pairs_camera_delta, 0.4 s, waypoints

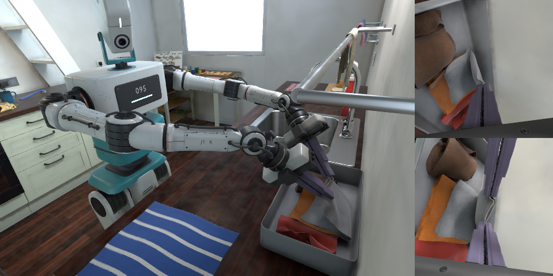R 313 149 633, 80 55 22, 54 -53 -66, 3. L 345 102 692, 27 85 -45, 54 -53 -66, 2. Base. Camera 1444, -6 -90 -44

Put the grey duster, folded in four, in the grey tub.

R: position x=-3 y=+2 z=+4 rotation rx=+0.8 ry=-0.7 rz=+1.2 grip=-2 | L: position x=-5 y=+2 z=+4 rotation rx=+0.7 ry=-0.6 rz=+1.2 grip=-2 | base forward=+0 left=+0 turn_left=+0.0
